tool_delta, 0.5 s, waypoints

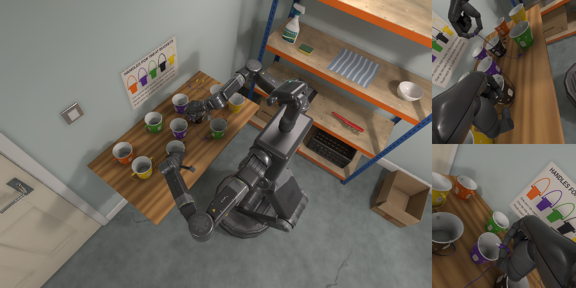R -70 1112 843, -19 98 4, -96 -20 21, 0, tips 18 36 106, 19 54 108, 6 45 62, -10 43 56, -22 42 51. L -110 1180 587, 1 100 5, -15 5 -99, 12, tips 17 -28 106, 17 -66 108, 7 -43 74, -10 -40 66, -21 -39 60. Base. Camera 2143, 6 85 52, 100 -7 0

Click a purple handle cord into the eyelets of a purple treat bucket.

R522385415499502488501t500512494i503486489m500500500r500500500l500500500 L500500499500500500500i500499500m500500500r500500500l500500500 B500500500
